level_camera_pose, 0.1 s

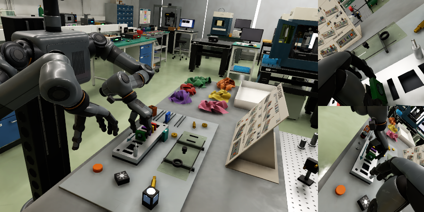R -171 360 562, -1 100 -1, 54 1 84, 96, tips 17 -13 122, 29 106 123, 6 107 125, -18 107 121. L -39 470 798, 1 100 0, -97 1 25, 23, tips 17 -19 123, 26 -73 125, 6 -45 63, -14 -43 56. Base. Camera 545, 3 40 92, 100 -7 0
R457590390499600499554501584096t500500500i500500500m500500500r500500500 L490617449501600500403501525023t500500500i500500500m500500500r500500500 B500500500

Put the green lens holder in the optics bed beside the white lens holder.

L490619449501600500403500525008t503487498i499514497
